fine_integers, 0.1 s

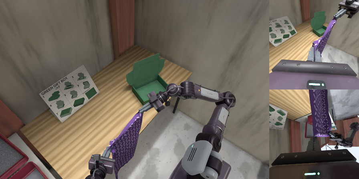R 445 -145 1237, 41 79 -45, -89 46 1, 2. L 445 124 1198, 42 -78 -46, -88 -47 0, 2. Base. Camera 144 302 2073, 39 -50 -77, -77 -63 1
44545,-14463,123692,-10875,18032,6806,195,44459,12415,119821,19793,-11872,12011,204,0,0,0

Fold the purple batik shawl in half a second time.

44394,-14964,123087,-11013,18334,6512,49,44491,12923,121409,20011,-11982,11761,208,-21,-2,0
